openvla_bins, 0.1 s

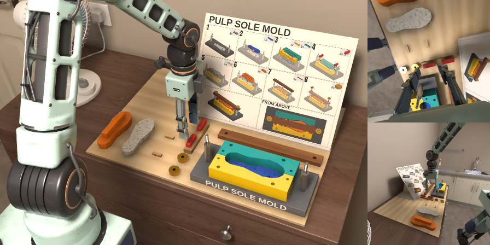R 13 5 1197, 7 74 66, 42 -63 66, 55. Base. Camera 896, -8 -74 -67

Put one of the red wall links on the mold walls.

128 129 129 128 128 128 101 128 128 128
